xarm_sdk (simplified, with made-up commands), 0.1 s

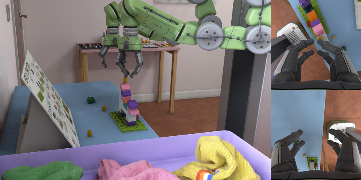R 438 -341 150, 0 0 -100, -100 3 0, 71, tips 18 -43 146, 18 44 147, -18 43 147, -18 -43 147. L 460 -28 178, 0 0 -100, 85 -52 0, 7, tips 19 11 146, 18 -12 146, -18 -12 147, -18 13 147. Base. Camera 849 1069 460, -34 -90 -29, -94 35 3
right.set_servo_cartesian([438.3, -340.9, 149.8, 180.0, 0.0, -91.9])
right.set_gripper_position(478)
right.move_thumb(18.1, -43.3, 146.5)
right.move_index(18.4, 43.6, 147.0)
right.move_middle(-18.4, 42.9, 146.8)
right.move_ring(-18.4, -42.7, 146.7)
left.set_servo_cartesian([460.0, -28.3, 177.7, -180.0, -0.2, 58.5])
left.set_gripper_position(49)
left.move_thumb(18.7, 10.8, 145.5)
left.move_index(18.4, -12.4, 146.3)
left.move_middle(-18.4, -12.5, 146.7)
left.move_ring(-18.4, 12.5, 146.6)
base.move(0.0, 0.0, 0.0)

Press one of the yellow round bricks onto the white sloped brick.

right.set_servo_cartesian([438.5, -340.9, 149.7, 180.0, -0.1, -91.9])
right.set_gripper_position(480)
right.move_thumb(18.1, -42.5, 146.8)
right.move_index(18.4, 43.3, 147.0)
right.move_middle(-18.4, 43.2, 146.8)
right.move_ring(-18.4, -43.1, 146.7)
left.set_servo_cartesian([459.5, -27.6, 177.1, -179.6, 0.0, 58.5])
left.set_gripper_position(80)
left.move_thumb(18.7, 15.5, 148.5)
left.move_index(18.4, -12.8, 146.5)
left.move_middle(-18.4, -12.5, 147.0)
left.move_ring(-18.4, 12.8, 146.9)
base.move(0.0, -0.1, 0.0)
